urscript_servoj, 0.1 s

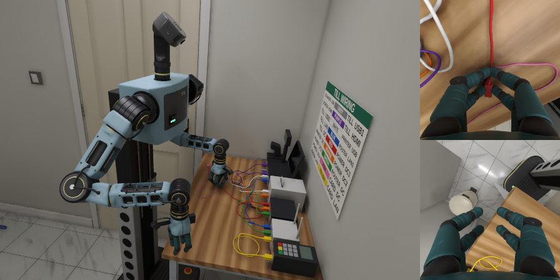R joints -26 41 2 128 37 -95 -110, 295 -315 98, 0 0 -100, -68 73 0, 22, tips 18 -19 131, 19 19 131, -19 19 131, -19 -19 131. L joints -31 -7 -4 123 -8 -91 62, 258 201 22, 0 1 -100, -46 -89 -1, 0, tips 19 5 130, 19 -5 131, -19 -14 130, -19 9 130. Torso joints 871. Base. Camera 593 -903 798, -31 86 -41, 93 36 6
servoj([-0.4472, 0.7195, 0.0317, 2.2411, 0.6537, -1.6655, -1.9204]) # right
rq_move(204) # right
set_thumb([0.018, -0.019, 0.131]) # right
set_index([0.019, 0.019, 0.131]) # right
set_middle([-0.019, 0.019, 0.131]) # right
set_ring([-0.019, -0.019, 0.131]) # right
servoj([-0.5493, -0.1146, -0.0682, 2.1443, -0.1379, -1.5970, 1.0845]) # left
rq_move(255) # left
set_thumb([0.019, 0.005, 0.130]) # left
set_index([0.019, -0.005, 0.131]) # left
set_middle([-0.019, -0.014, 0.130]) # left
set_ring([-0.019, 0.009, 0.130]) # left
set_torso([0.871])
set_base([0.000, 0.000, 0.0000])

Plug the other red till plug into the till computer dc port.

servoj([-0.4458, 0.7195, 0.0307, 2.2405, 0.6534, -1.6658, -1.9202]) # right
rq_move(203) # right
set_thumb([0.018, -0.020, 0.131]) # right
set_index([0.019, 0.020, 0.131]) # right
set_ring([-0.019, -0.020, 0.131]) # right
servoj([-0.4861, -0.0413, -0.1049, 2.2264, -0.0916, -1.7431, 0.9272]) # left
set_thumb([0.019, -0.021, 0.111]) # left
set_index([0.019, 0.034, 0.097]) # left
set_middle([-0.019, 0.026, 0.102]) # left
set_ring([-0.019, -0.028, 0.102]) # left
